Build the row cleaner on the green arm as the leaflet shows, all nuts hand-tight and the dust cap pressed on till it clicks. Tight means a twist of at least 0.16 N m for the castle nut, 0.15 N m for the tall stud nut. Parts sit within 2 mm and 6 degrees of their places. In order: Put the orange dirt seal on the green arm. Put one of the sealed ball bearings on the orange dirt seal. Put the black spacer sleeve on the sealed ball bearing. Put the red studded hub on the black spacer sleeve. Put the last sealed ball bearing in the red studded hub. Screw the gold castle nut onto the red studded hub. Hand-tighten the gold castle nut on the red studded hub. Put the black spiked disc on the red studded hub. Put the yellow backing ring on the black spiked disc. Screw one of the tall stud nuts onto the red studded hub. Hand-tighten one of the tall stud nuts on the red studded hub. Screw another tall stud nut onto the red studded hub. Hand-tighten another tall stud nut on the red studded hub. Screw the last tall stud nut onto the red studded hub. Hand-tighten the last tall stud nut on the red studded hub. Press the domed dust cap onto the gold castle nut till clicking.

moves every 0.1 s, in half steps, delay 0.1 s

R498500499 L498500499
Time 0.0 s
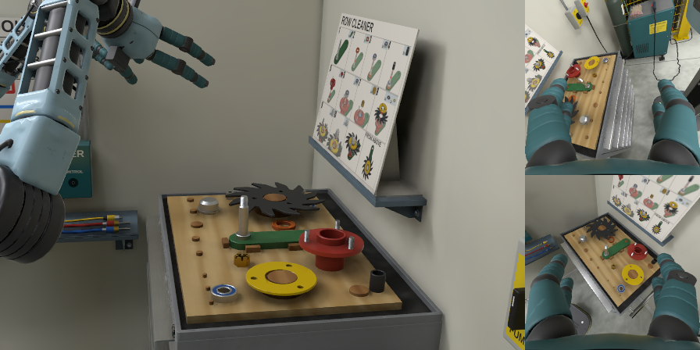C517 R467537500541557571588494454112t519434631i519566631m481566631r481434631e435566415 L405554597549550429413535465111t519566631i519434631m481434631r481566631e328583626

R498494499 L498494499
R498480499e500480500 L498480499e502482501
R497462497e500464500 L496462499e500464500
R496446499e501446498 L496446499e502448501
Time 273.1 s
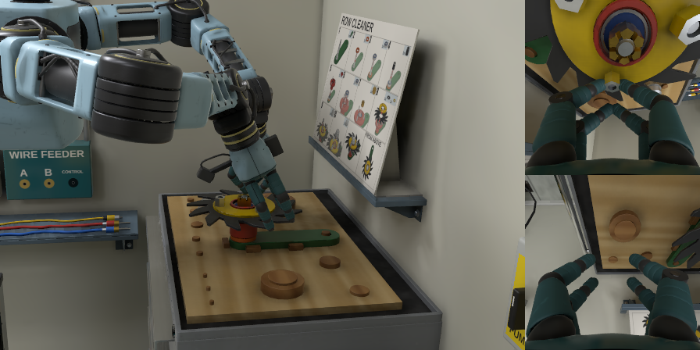C517 R511596506541591508480500598042t519471631i519529631m481528631r481471631e468535429 L501608579509592538402501521013t519514630i519485630m481495628r481506628e460527618

L507498493502632502500e474478550
L506498491502632502500e468482555
L504498489500632502500e464484558
L500498488500632500500e459486559
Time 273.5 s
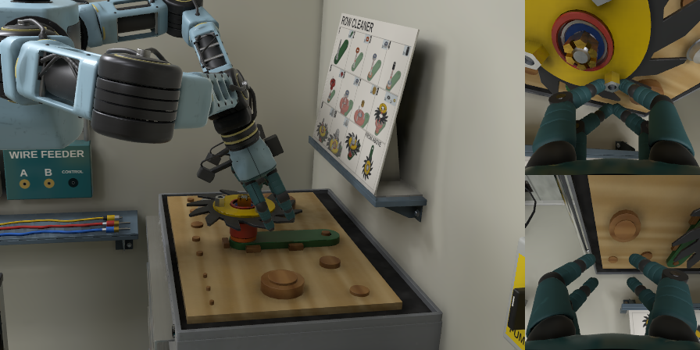C517 R511596506541591508480500598042t519471631i519529631m481528631r481471631e468535429 L504608578533592520449500586013t519514630i519485630m481495628r481506628e456523626

L498498487500632500500e461490553
L495498487502634500500e461494549
L492498488502634500500e468496538
L490498490500634500500
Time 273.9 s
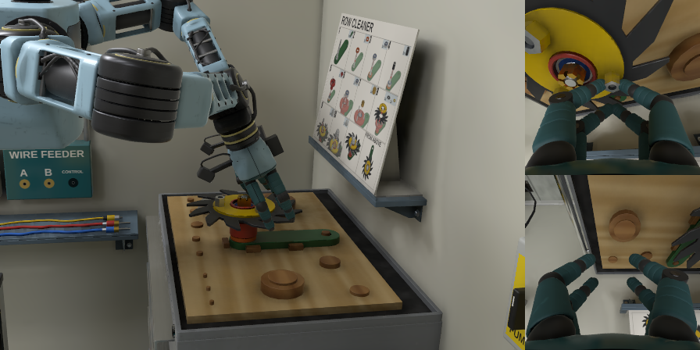C517 R511596506541591508480500598042t519471631i519529631m481528631r481471631e468535429 L504608574537592490528499596013t519514630i519485630m481495628r481506628e449521636

L487498491500632500500
L487498493500632500500
L487498495500624500500
L486498497500604502500t500482492i500527486
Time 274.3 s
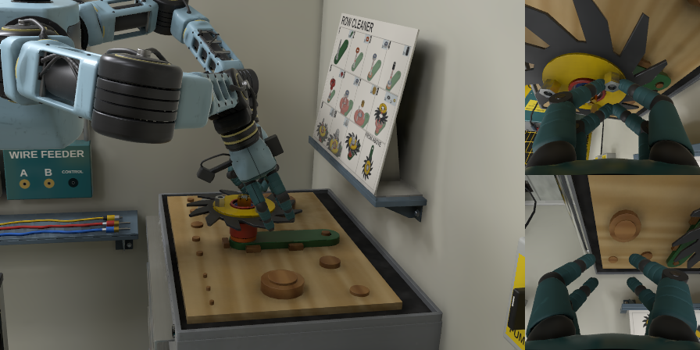C517 R511596506541591508480500598042t519471631i519529631m481528631r481471631e468535429 L502608572518593467589499545013t519514630i519485630m481495628r481506628e445523641

L488498498498576502500
L492498500500544502500e507514493
L494498501e505504495
Le503498496
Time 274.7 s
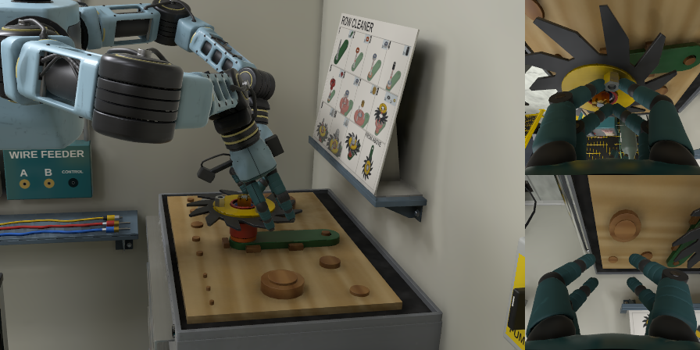C517 R511596506541591508480500598042t519471631i519529631m481528631r481471631e468535429 L501608572502592462600500504013t520514630i519485631m481495628r481506628e446530641

hold
hold
hold
L494498501500518500500
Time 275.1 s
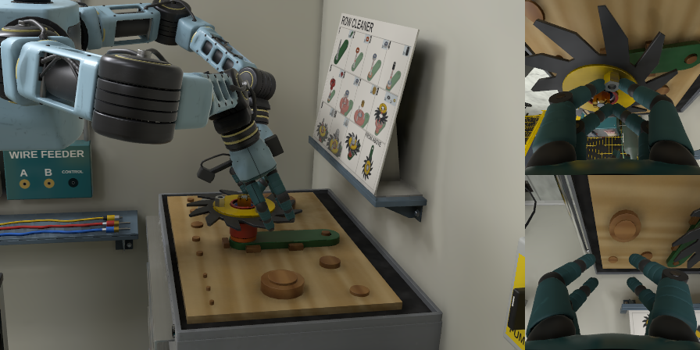C517 R511596506541591508480500598042t519471631i519529631m481528631r481471631e468535429 L501608572502592462600500503013t520514630i519485631m481495628r481506628e446529641

L491498502500534500500
L491498502500540500500
L493498503500532500500i501528485
L493498503500520500500
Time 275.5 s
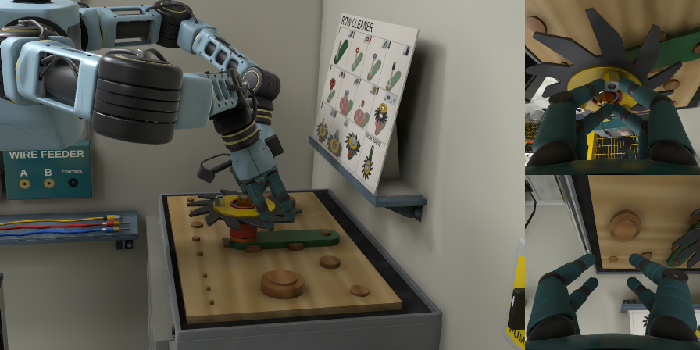C517 R511596506541591508480500598042t519471631i519529631m481528631r481471631e468535429 L500608572495592462599500486013t520514630i519484631m481495628r481506628e447531640

Li501528485
Li501528485
Li502528485
Li502528485
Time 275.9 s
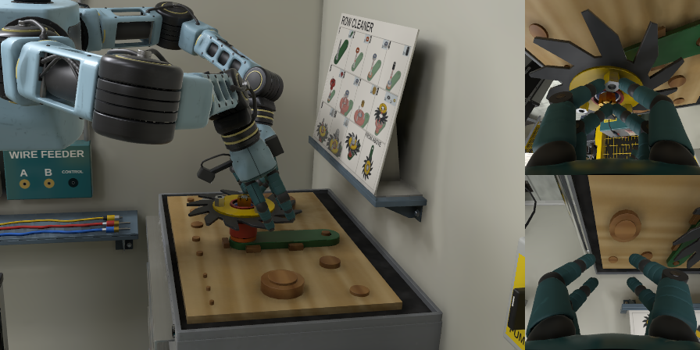C517 R511596506541591508480500598042t519471631i519529631m481528631r481471631e468535429 L500608572493592462598500481013t520514630i519484631m481495628r481506628e448532639

L495498503500500500500t498483493i502528485
L496498501500484500500i502528485e498488502
L496498501500468500500i502528485
L495498503500470500500i502528485
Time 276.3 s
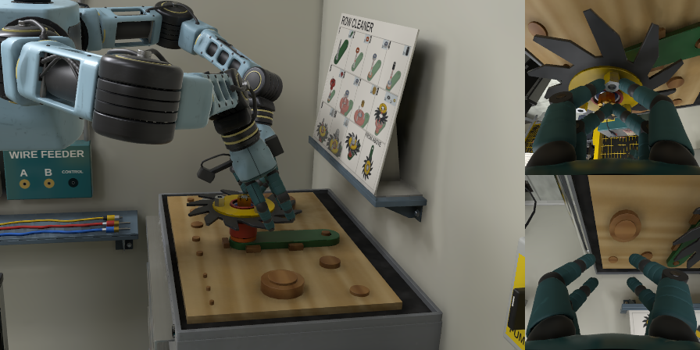C517 R511596506541591508480500598042t519471631i519529631m481528631r481471631e468535429 L500608572494592462599500483013t520514630i519485631m481495628r481506628e448531639

L493498503500482500500i502527485
Lt499482492i502527485
Li502527485
Li502527485
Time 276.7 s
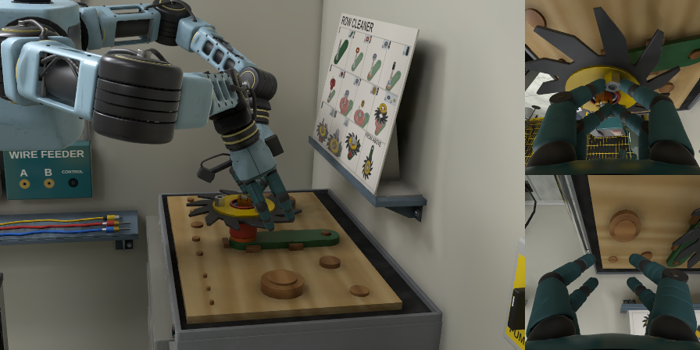C517 R511596506541591508480500598042t519471631i519529631m481528631r481471631e468535429 L500608572499592462600499497013t519515631i519485630m481495628r481506628e446530640

Li502527485
Li502527485
Li502527485
Li502526486m500518489
Lt500491497i501513495m500509496r500491496
Lt500501500i500499500m500499500r500501500
Lt500502500i500498500m500498500r500502500
Lt500504500i500496500m500496500r500504500
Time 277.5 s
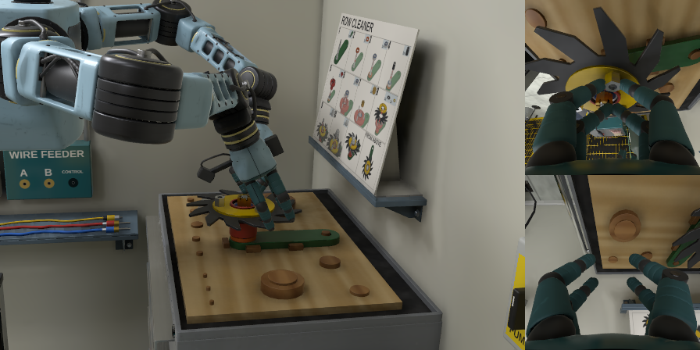C517 R511596506541591508480500598042t519471631i519529631m481528631r481471631e468535429 L500608572499592462600500497016t519516631i519484631m481494628r481507628e446530641

Lt500506500i500493500m500490501r500510501
Lt500506500i500495500m500488502r500511502
L498500500t500504500m500489502r500510502
Lt500501500m500492502r500507502
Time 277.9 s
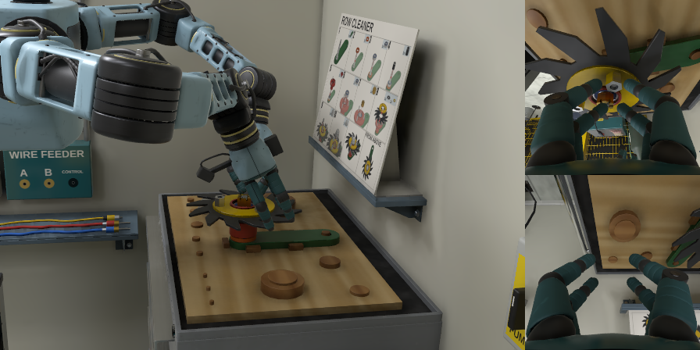C517 R511596506541591508480500598042t519471631i519529631m481528631r481471631e468535429 L500608572499592462600500497026t519522631i519479631m481486629r481514629e446530640

Lt500499500
Lr500503501
hold
Lm500499500
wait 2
L495486503500496500500
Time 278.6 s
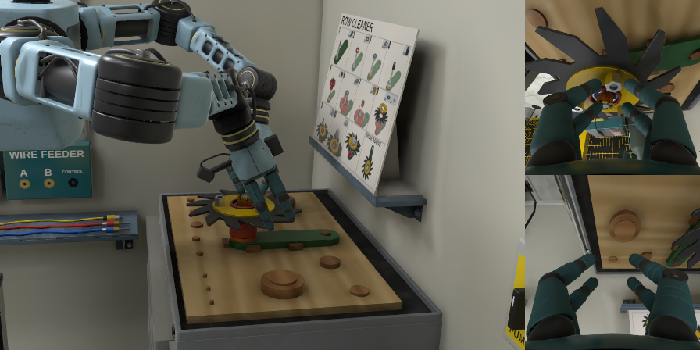C517 R511596506541591508480500598042t519471631i519529631m481528631r481471631e468535429 L500608572499592462600500497028t519522631i519478631m481478631r481522631e446530640

L493466507500492500500
L486460520500474500500
L476472538500450500500t500501500i500498500m500499500r500502500
L463490560500424500500t500513500i500487500m500487500r500514500e432470553
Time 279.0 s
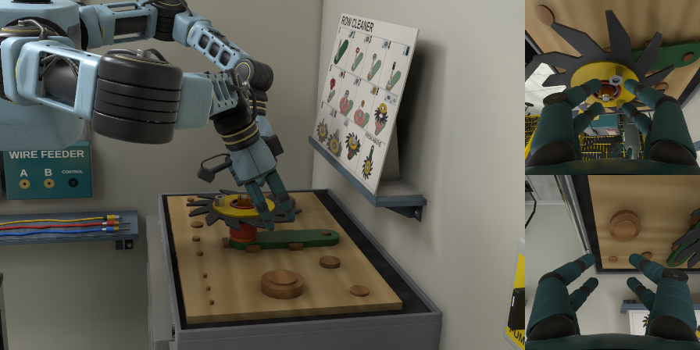C517 R511596506541591508480500598042t519471631i519529631m481528631r481471631e468535429 L499603574503592462600500507028t519522631i519478631m481478631r481522631e444527643

L454504576500406500500t500514500i500485500m500485500r500515500e419476557
L446512583500396500500i500488500e408498559
L444518584498390502500e405528554
L448526585498388500500e409542547
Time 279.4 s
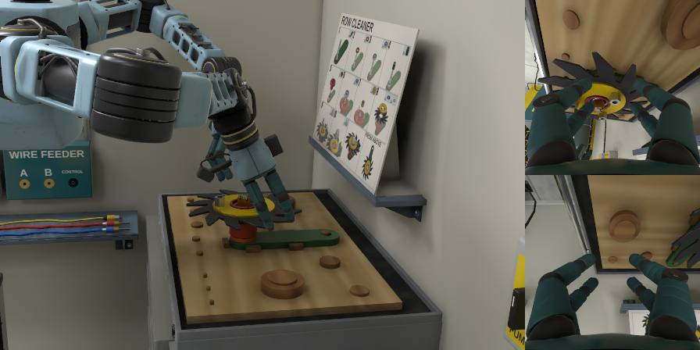C517 R511596506541591508480500598042t519471631i519529631m481528631r481471631e468535429 L491604587523592470580499560054t519535631i519465631m481465631r481535631e430524653

L450534586500388500500m500499500
L453546580500390500500
L454556574500392500500
L461556563502404500500
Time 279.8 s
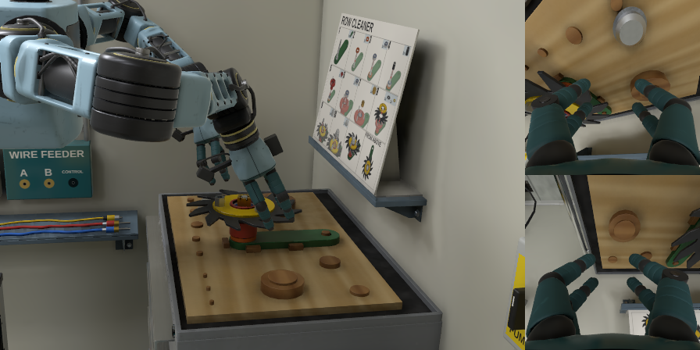C517 R511596507541591508480500598042t519471631i519529631m481528631r481471631e468535429 L483611602538592490525500597056t519536631i519464631m481463631r481537631e415531660

L467548550502422500500
L479532534502448500500
L488518518502472500500
hold
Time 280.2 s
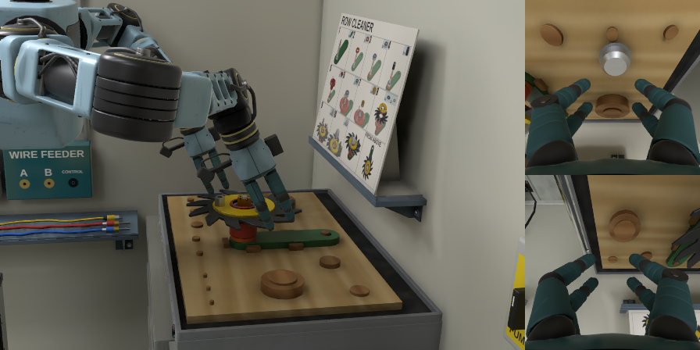C517 R511596506541591508480500598042t519471631i519529631m481528631r481471631e468535429 L478618611538592506484500599056t519536631i519464631m481463631r481537631e412536661

hold
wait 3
L498498498
hold
hold
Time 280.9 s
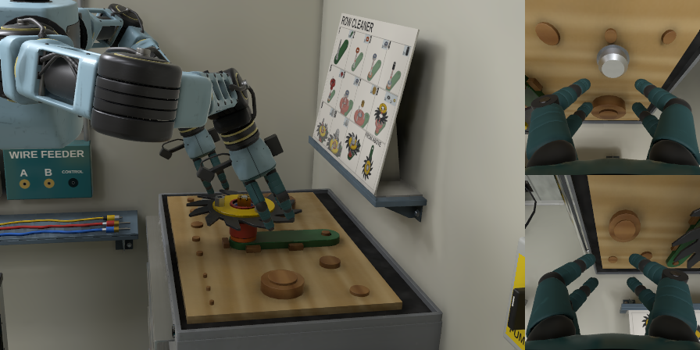C517 R511596506541591508480500598042t519471631i519529631m481528631r481471631e468535429 L478619612538592509479500598056t519536631i519464631m481463631r481537631e413536660

hold
L498516500
L498532500498500502500
L496544499
L498546500
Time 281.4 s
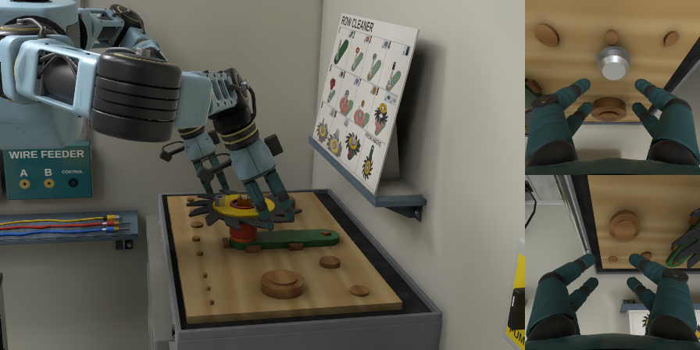C517 R511596506541591508480500598042t519471631i519529631m481528631r481471631e468535429 L478621611538592508479500598056t519536631i519464631m481463631r481537631e414537660

L496542499
L496534499t500494500i500506500m500506500r500494500
L496520499t500488500i500512500m500512500r500488500
Lt500488500i500512500m500512500r500488500
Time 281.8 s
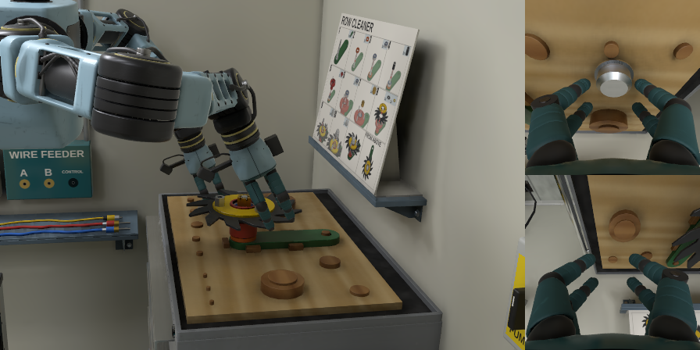C517 R511596506541591508480500598042t519471631i519529631m481528631r481471631e468535429 L478629611537593508479500598054t519535631i519465631m481464631r481536631e416540659

Lt500499500i500502500m500502500r500498500
Lt500494498i500512497m500510497r500490497
Lt500485495i500525492m500521492r500479492
Lt500480493i500531488m500528489r500472489
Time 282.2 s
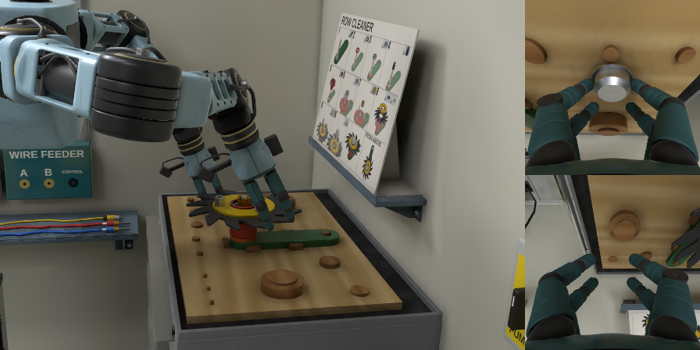C517 R511596506541591508480500598042t519471631i519529631m481528631r481471631e468535429 L478630612537593508479500598043t519529631i519470631m481473631r481527631e417540659

Lm500521492r500479492
Lt500476493i500536486m500515494r500485494
Lt500477493i500535486m500509497r500491497
Lt500478494i500534487m500508497r500492497
Lt500480494i500532488m500506497r500494497
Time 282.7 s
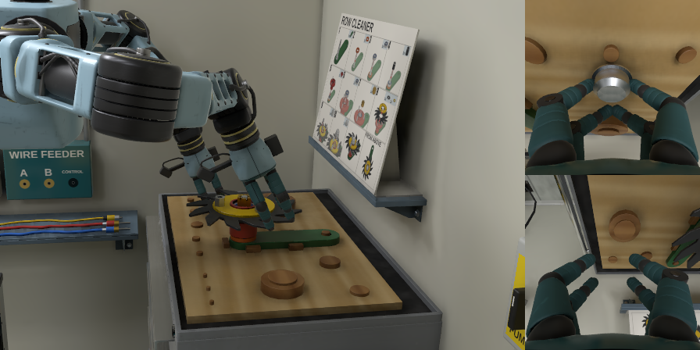C517 R511596506541591508480500598042t519471631i519529631m481528631r481471631e468535429 L478630612537593508479500598039t519527630i519471631m481494624r481506624e417540659

L498496500t500482495i500529490m500503498r500497498
L498480500t500483495i500528491m500502499r500498499
L498462498502502500500t500483496i500527492m500501500r500499500
L502448490t500484496i500526492
L506438481500506500500
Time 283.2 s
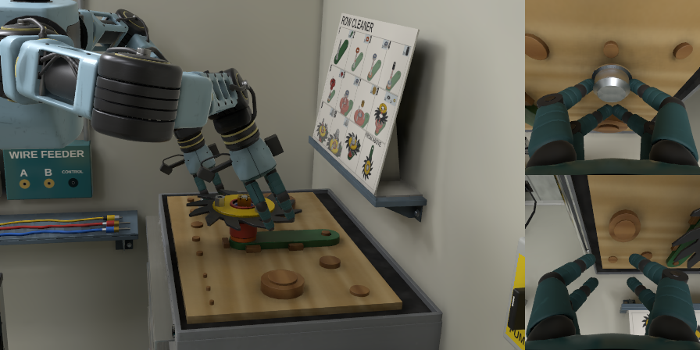C517 R511596506541591508480500598042t519471631i519529631m481528631r481471631e468535429 L478627612537593508479500598039t519527630i519471631m481493625r481507625e416539660

L513422468500508500500m500501499r500499499
L520406453500512500500t500485496i500525492
L530394433500516500500i500525493m500500499r500500499
L539392410500522500500
